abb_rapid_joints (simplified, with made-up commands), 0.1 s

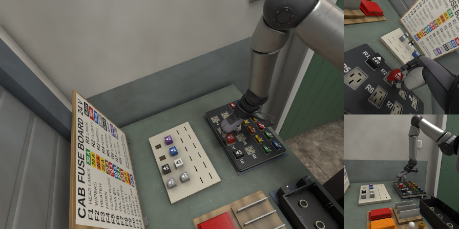R joints 140 32 -40 131 -52 41 5, 324 -352 71, 0 0 -100, 100 -2 0, 14, tips 13 20 104, 13 56 105, 6 37 55, -8 36 48. Torso joints 826. Base. Camera 548 -10 737, -7 -64 -77, -93 33 -19
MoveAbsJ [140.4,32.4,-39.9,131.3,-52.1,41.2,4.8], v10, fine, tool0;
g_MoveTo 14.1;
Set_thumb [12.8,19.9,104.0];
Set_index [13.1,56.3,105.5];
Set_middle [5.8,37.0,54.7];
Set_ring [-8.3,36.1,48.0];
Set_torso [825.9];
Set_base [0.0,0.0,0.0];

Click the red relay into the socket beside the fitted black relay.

MoveAbsJ [138.9,33.1,-39.0,130.8,-50.9,41.8,4.0], v60, fine, tool0;
g_MoveTo 0.0;
Set_thumb [13.1,26.8,102.5];
Set_index [13.9,49.3,104.0];
Set_middle [5.8,37.0,54.6];
Set_ring [-8.3,36.1,47.9];
